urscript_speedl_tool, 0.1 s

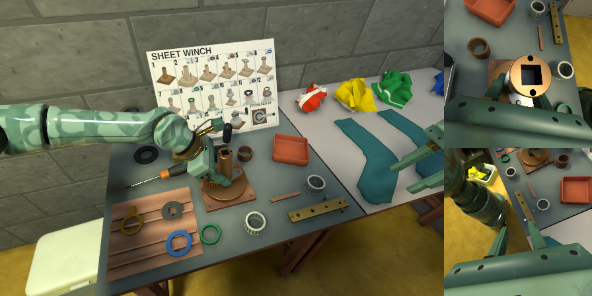R 367 341 251, -58 82 -5, -7 1 100, 41. L 8 456 350, 61 79 4, 7 0 -100, 52. Base. Head 6 46. Camera 1296, 0 72 70, 100 0 0

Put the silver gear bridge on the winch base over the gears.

speedl(in_tool([0.000, 0.000, 0.000, 0.00, 0.00, 0.00]), a=5) # right
rq_move(160) # right
speedl(in_tool([-0.003, 0.003, 0.004, -0.01, 0.04, 0.00]), a=5) # left
rq_move(100) # left
set_base([0.000, 0.000, 0.00])
set_head([0.00, 0.00])
